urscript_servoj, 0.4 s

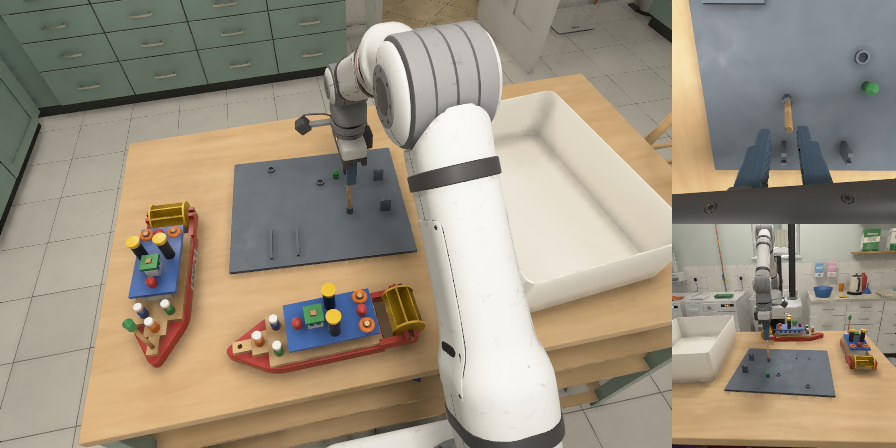R joints -4 43 85 0 52 -88, 672 39 144, 0 0 -100, 100 2 0, 23. Torso joints 568. Base. Camera 49 156 796, 60 -8 -79, -18 -98 -5
servoj([-0.0631, 0.7444, 1.4905, 0.0041, 0.9080, -1.5289])
rq_move(203)
set_torso([0.568])
set_base([0.000, 0.000, 0.0000])

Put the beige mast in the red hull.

servoj([-0.0646, 0.7661, 1.4826, 0.0029, 0.8931, -1.5268])
